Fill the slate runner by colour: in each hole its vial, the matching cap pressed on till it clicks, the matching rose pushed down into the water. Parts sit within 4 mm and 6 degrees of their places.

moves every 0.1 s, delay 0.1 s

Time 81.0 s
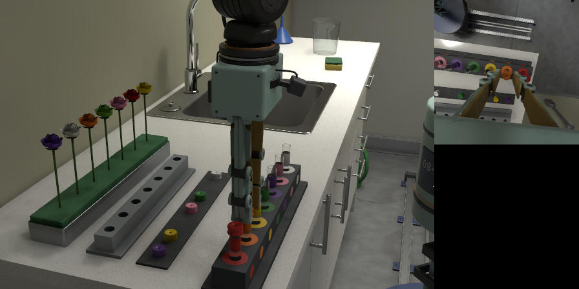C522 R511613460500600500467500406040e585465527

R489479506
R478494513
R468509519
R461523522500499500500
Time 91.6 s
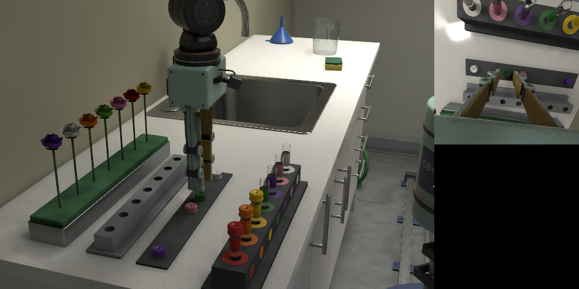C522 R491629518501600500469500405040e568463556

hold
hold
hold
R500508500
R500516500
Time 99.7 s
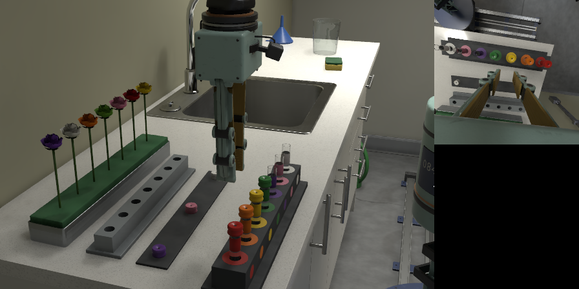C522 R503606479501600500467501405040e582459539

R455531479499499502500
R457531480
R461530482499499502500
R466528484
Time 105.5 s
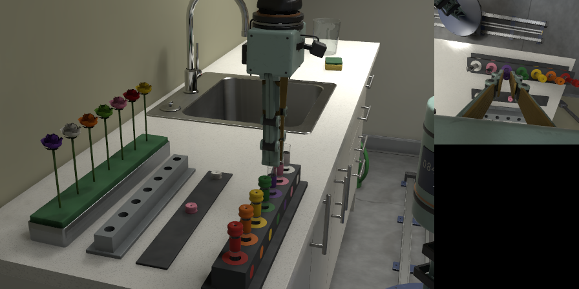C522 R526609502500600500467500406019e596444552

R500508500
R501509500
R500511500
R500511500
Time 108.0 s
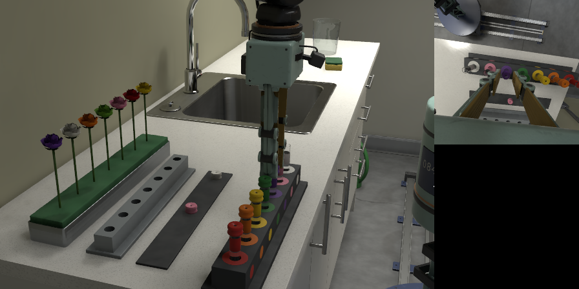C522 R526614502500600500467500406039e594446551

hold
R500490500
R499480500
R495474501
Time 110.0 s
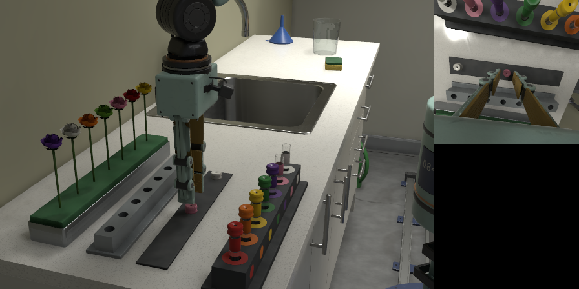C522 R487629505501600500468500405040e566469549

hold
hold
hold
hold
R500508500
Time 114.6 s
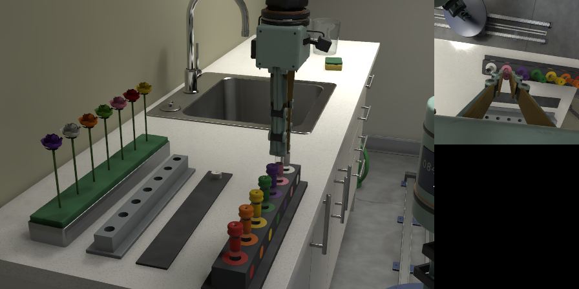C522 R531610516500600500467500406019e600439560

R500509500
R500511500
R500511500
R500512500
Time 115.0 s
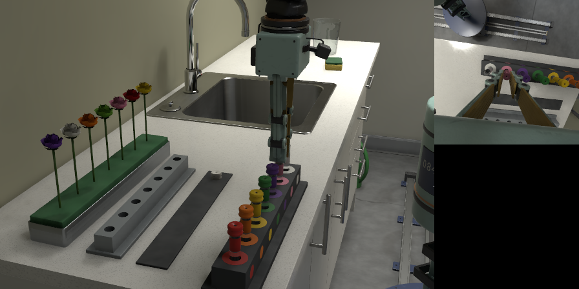C522 R532613516500600500467500406019e598441559

R500514500
hold
R500508500
R500500500
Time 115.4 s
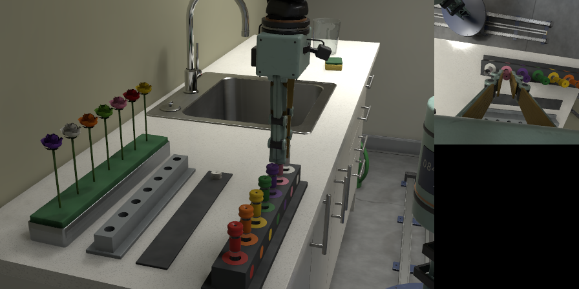C522 R531614516500600500467500406020e597441559

R500493500
R500486500
R500486500
R500491500
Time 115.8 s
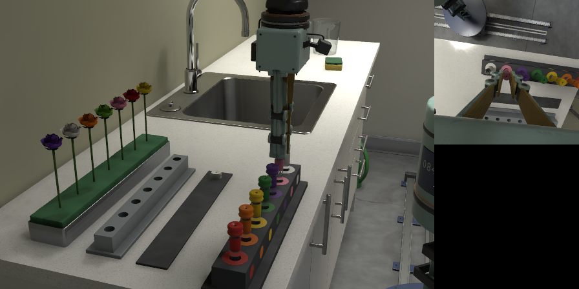C522 R531610516500600500467500406019e599440560

hold
hold
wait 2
R500501500
R500507500
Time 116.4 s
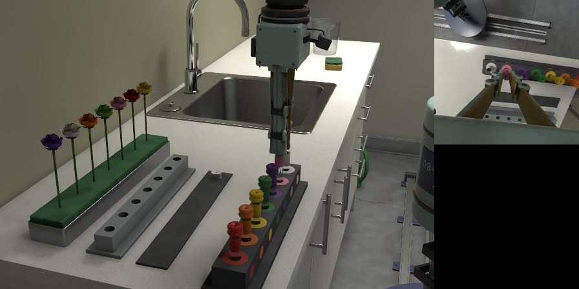C522 R531609516500600500467500406019e600439560

R500513500
R500514499
R500509500500500500520
R500503500
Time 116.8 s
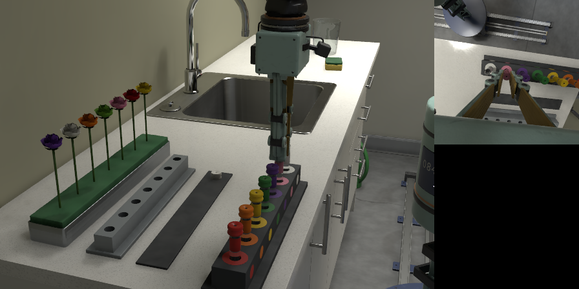C522 R531613516500600500467500406019e598441559

hold
hold
hold
R500500500
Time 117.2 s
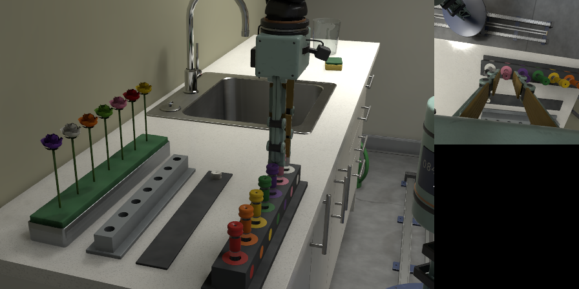C522 R531614516500600500467500406039e597441558

hold
hold
R500490500
R499479501
R495473505
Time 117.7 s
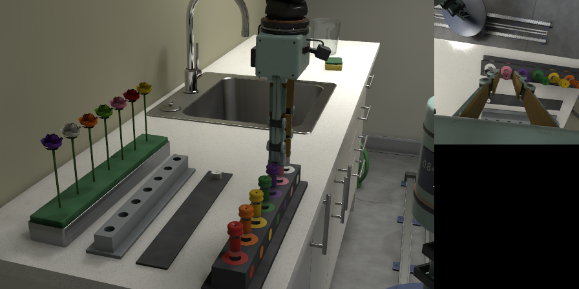C522 R531613516500600500467500406040e598441559

R489479510
R478495519
R469510527
R463523532500499500500
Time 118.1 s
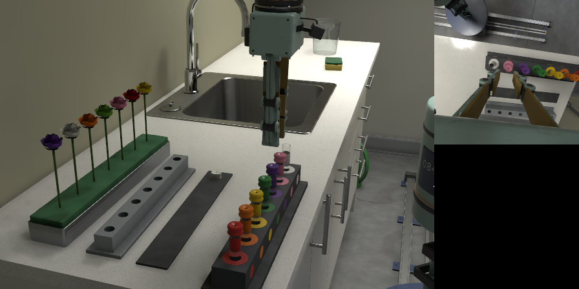C522 R527604520500600500467500406040e600438564

R463528533
R464529533
R464531532
R468530529501499502500
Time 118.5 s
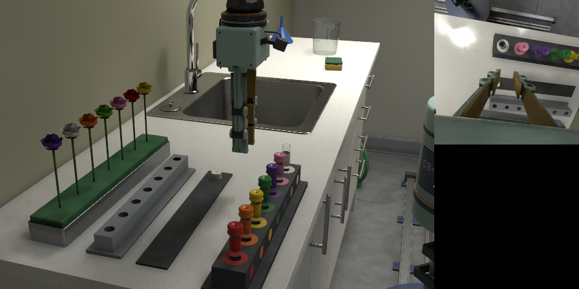C522 R512615533501600499468500405040e586445568

R473528524501499502500
R481522517
R489516510
R495510504
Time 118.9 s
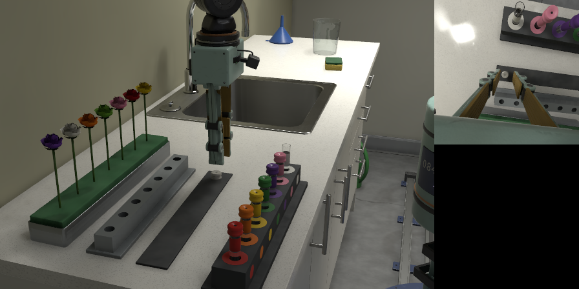C522 R501626544502600499469500405040e573453571

R499506501
hold
R501502500
hold
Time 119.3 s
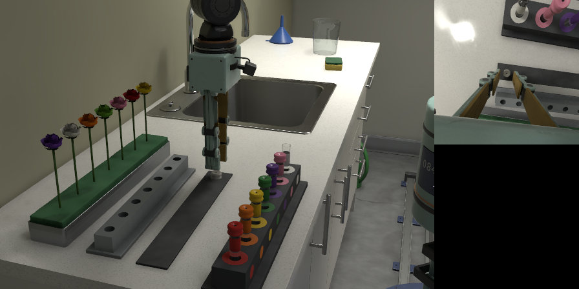C522 R499629545500600500469500405040e571455571

hold
hold
R500508500
R500516500
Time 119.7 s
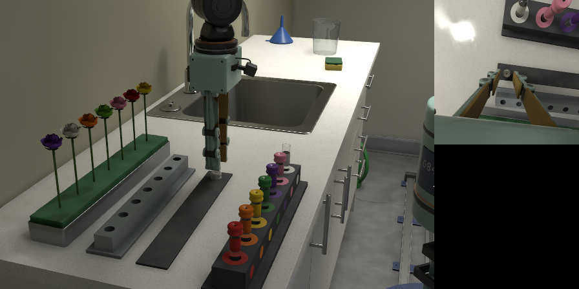C522 R499629545500600500469500405040e571455570

R499518500
R500512500
R500506500
R500504500
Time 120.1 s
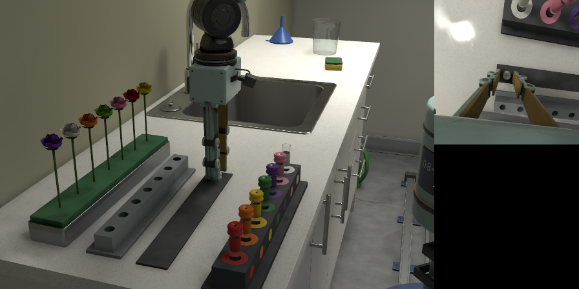C522 R499636545500600500469500405040e568458569

hold
hold
R500500500500500500469
hold
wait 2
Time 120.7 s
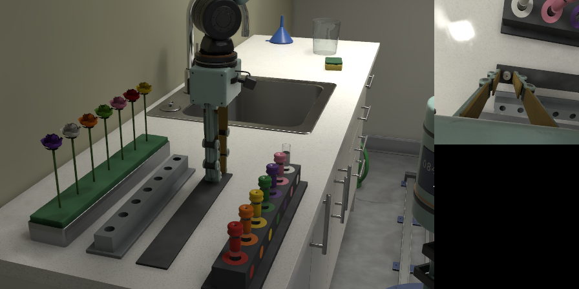C522 R499636545500600500469500405039e568458569

hold
hold
hold
hold
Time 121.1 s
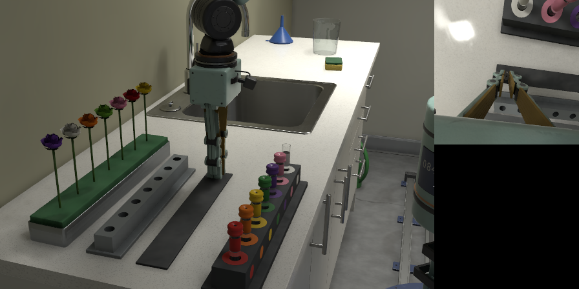C522 R499636545500600500469500405013e567458569

R501490499
R505478498500500500494
R516466494
R528463489
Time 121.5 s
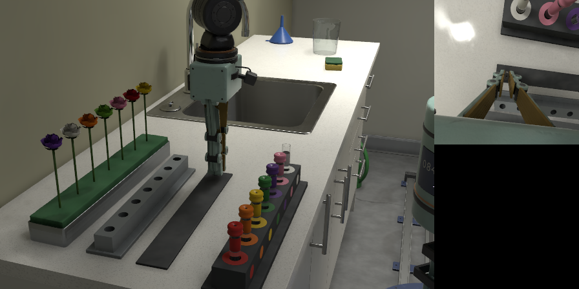C522 R500632544500600500469500405013e570456570

R539463485
R543466484500501499500
R545468484
R545470484500501497500
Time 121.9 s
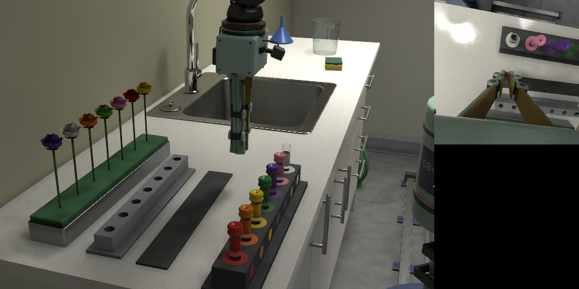C522 R514617539498600500468499405011e587443570

R544474484
R540480484
R529493489500501497504
R516504494
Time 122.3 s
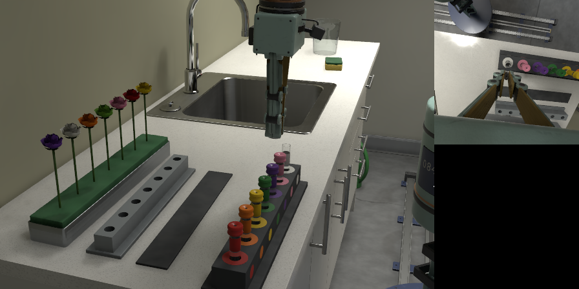C522 R532606532498600500467499405011e604434570

R506510498
R502507499
R500504500
hold
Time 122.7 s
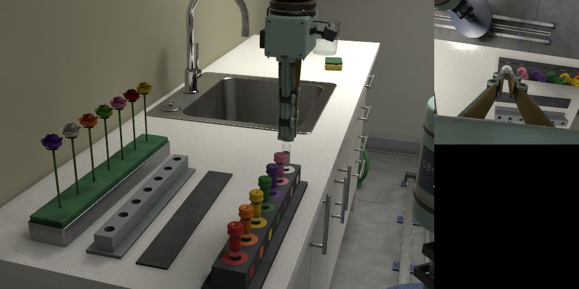C522 R537608530500600500467500406012e604435568

R500501500500500501490
R500500500500500501492
hold
hold
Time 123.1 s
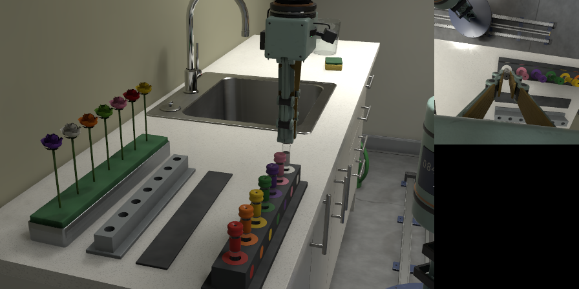C522 R537609530500600500467500406017e604435568

hold
hold
hold
R500503500
R500506500
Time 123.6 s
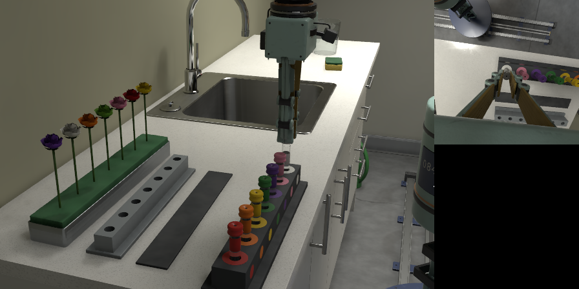C522 R537609530500600500467500406019e604435568

R499508499
R500508500
R500509500
R500510500
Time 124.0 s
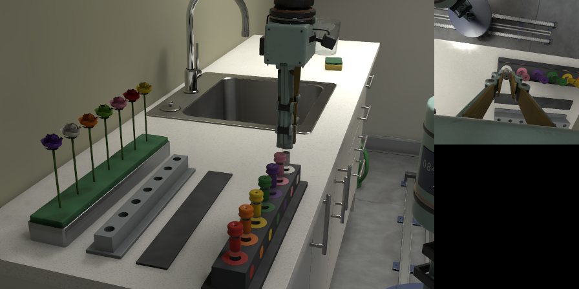C522 R537612530500600500467500406019e602436567

R500510500
R500512500
R500514500
hold
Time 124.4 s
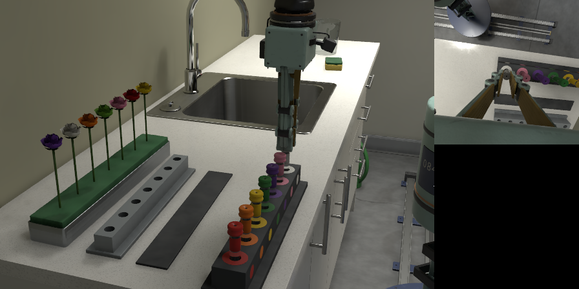C522 R536613530500600500467500406020e601437567

R501508500
R501500500
R501493501
R500486501
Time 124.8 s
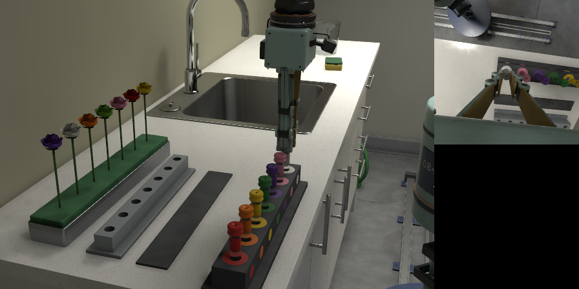C522 R537613530500600500467500406019e601437567

R500486500
R500492499
hold
R500499500
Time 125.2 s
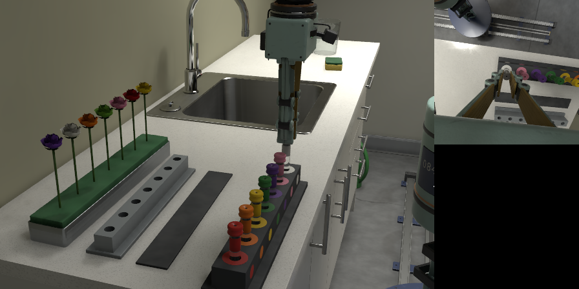C522 R537609530500600500467500406019e604435568

hold
hold
hold
R500507500
R500513500
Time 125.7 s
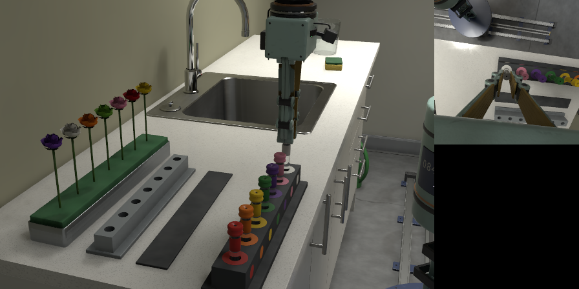C522 R537609530500600500467500406019e604435568

R499514500
R500509500500500500520
hold
hold
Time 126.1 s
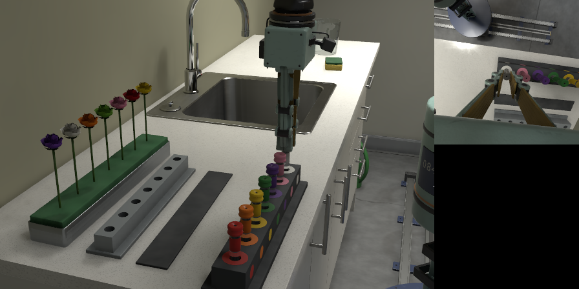C522 R536613530500600500467500406019e601437567

hold
R500501500
hold
hold
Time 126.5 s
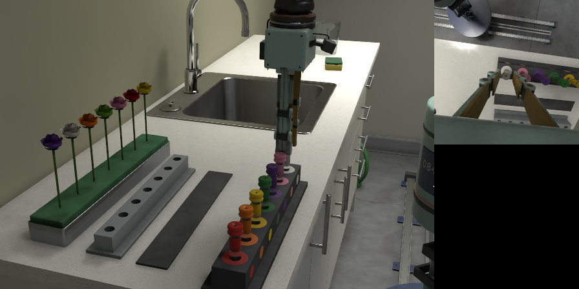C522 R537614530500600500467500406040e601437566

hold
hold
R500489500
R499476501
R493466503
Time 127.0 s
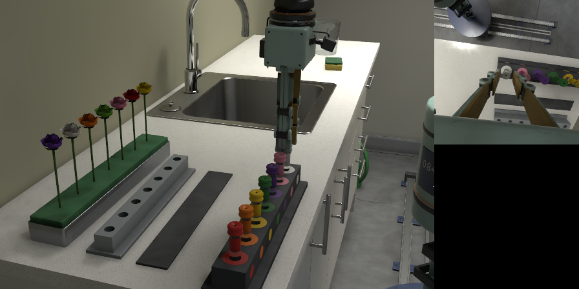C522 R536611530500600500467500406040e602436567

R485467505500500501482
R475478507502500505500
R469489510505500511500
R457499513507500516500
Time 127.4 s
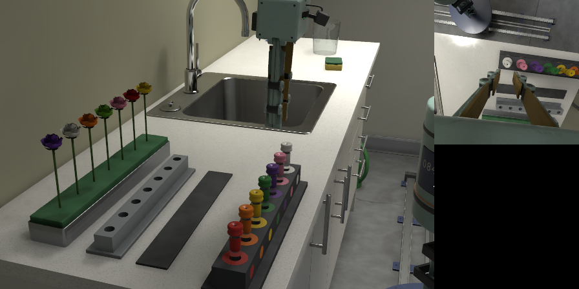C522 R529599533495600501467499406035e607432572

R449503516507500518500
R446504517506500518500
R448504516506501517500
R452503515506501517500
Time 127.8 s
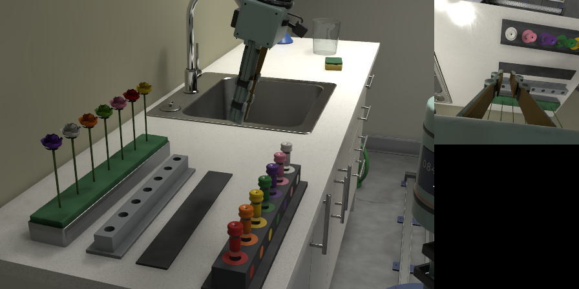C522 R509600539474596509466500406022e604434571

R455503513506500516500
R457502513506500516500
R460502512506500516500
R464503511505500515500
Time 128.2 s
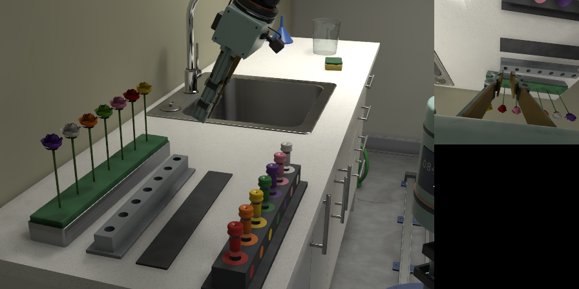C522 R491602545457589516466500406022e598438568

R467502510505500515500
R470502509506500515500
R473503507506500516500
R472504507505500514500
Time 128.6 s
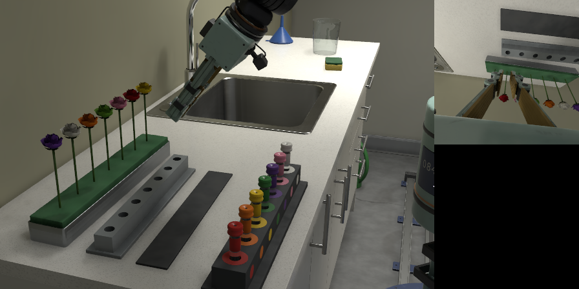C522 R478603550441578522465501406022e592442565

R466507509
R464510511501500504500
R471510509
R483508505
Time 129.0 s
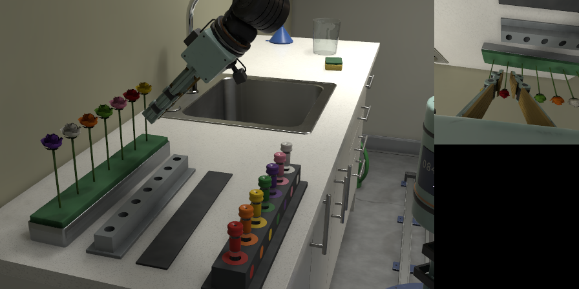C522 R465606554435571525465500406022e583448563

R491506503
R495504502
R497503500
hold
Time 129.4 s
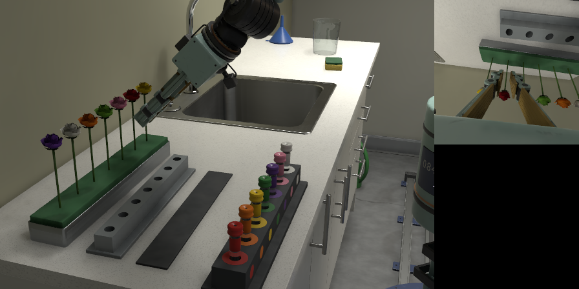C522 R461608555434571525465500406022e579451563

R500501500
hold
hold
R493508503
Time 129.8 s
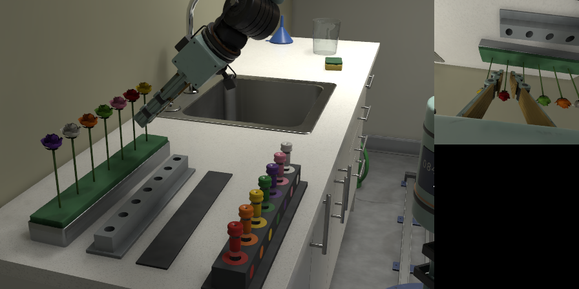C522 R461608555434571525465500406022e578452563

R487515505
R484518506
R487512505
R492507503
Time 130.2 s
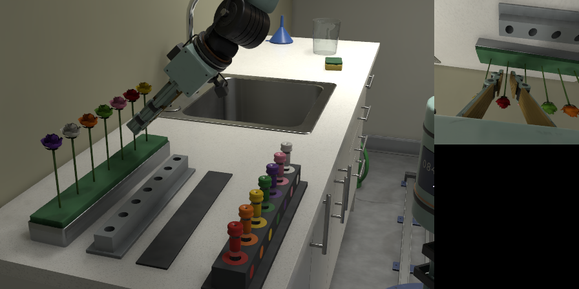C522 R456614557434571525465500406022e573456563

R495504502
hold
R500500500
hold
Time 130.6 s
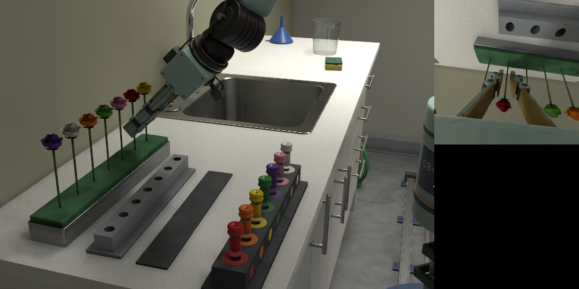C522 R454615558434571525465500406022e571457563

hold
R500500500500500500478
hold
hold
hold
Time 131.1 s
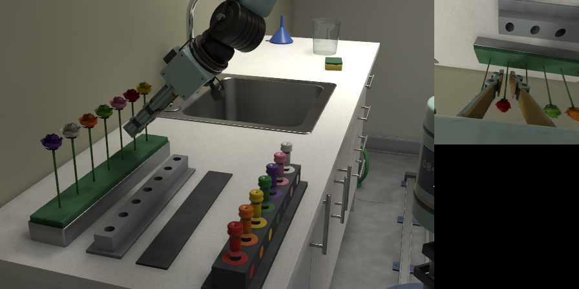C522 R454615558434571525465500406014e571458563

hold
hold
R500498500
R500489500
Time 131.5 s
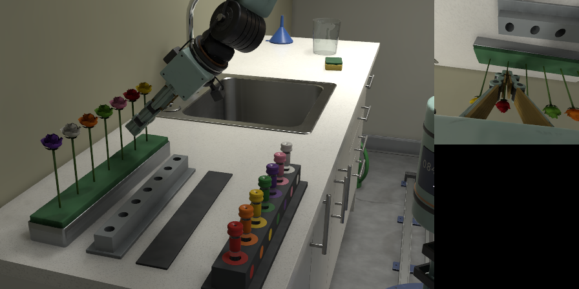C522 R454616558434571525465500406003e571458563

R500477500
R501463500
R500449500
R502443497
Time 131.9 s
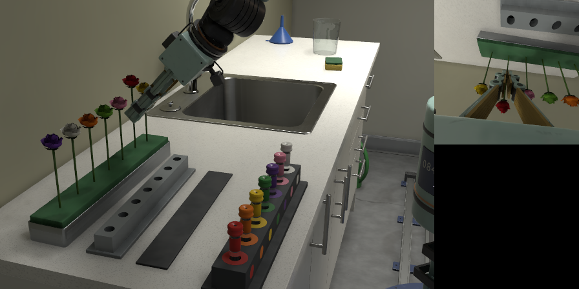C522 R454605558434571525465500406002e576453565

R504445493
R507452485
R511461476
R516479466
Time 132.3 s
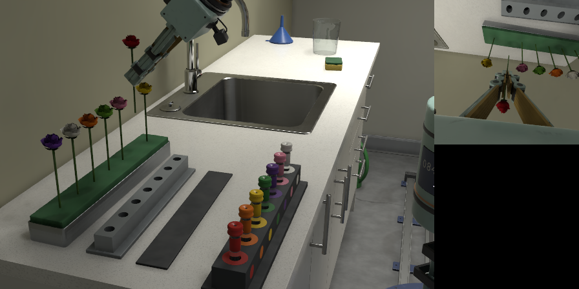C522 R457583553434571524466499406002e589442569

R519494458
R523502452
R525503449
R525503449
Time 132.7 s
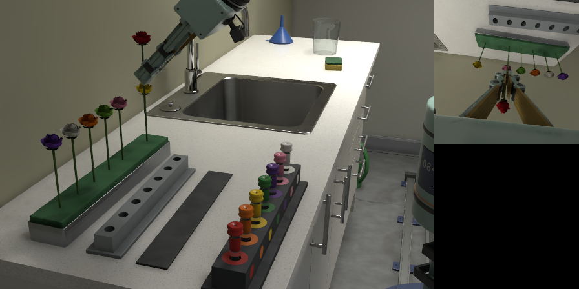C522 R465580536433570525465500406002e596441562

R525504449500499499500
R524504450
R524504449
R524503449
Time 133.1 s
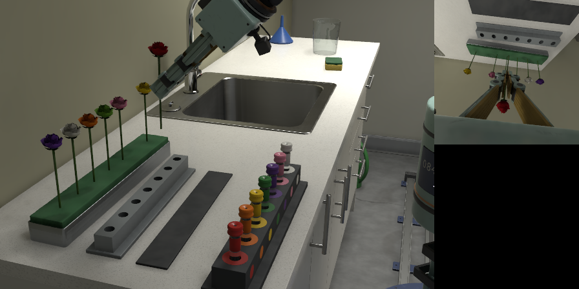C522 R475581514433570525465501406002e600443550

R525504449
R525503449
R525504449
R524503449499499500500
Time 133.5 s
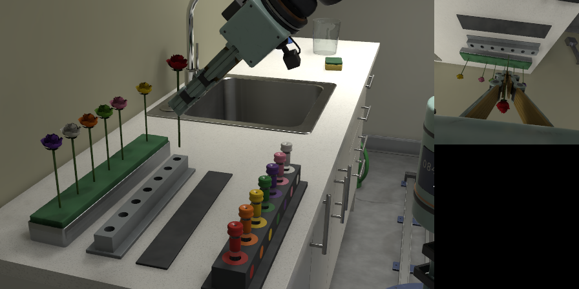C522 R486582493434570525465501406002e604446539

R525503449
R524503449
R524504450
R525503450
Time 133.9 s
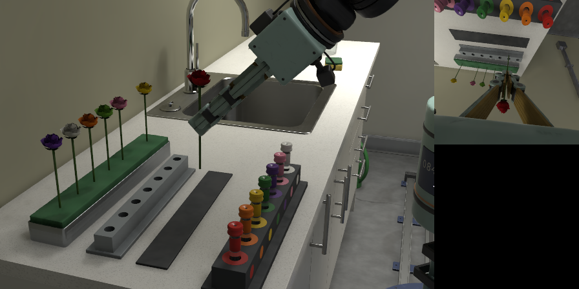C522 R496583472433570525466500406002e609451527

R524505450
R522506453
R520507459499498500500
R514507471499498500500
